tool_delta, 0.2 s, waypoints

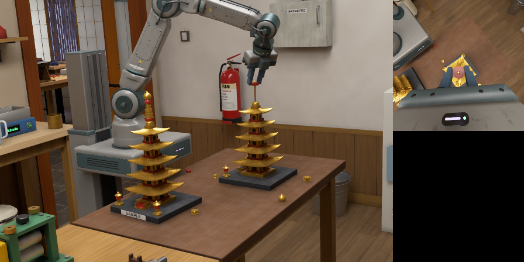R 192 262 1911, -19 87 46, 92 0 38, 28. Base. Camera 631, -1 22 98, 100 6 0

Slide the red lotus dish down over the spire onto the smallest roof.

R482500531500500500472 B500500500
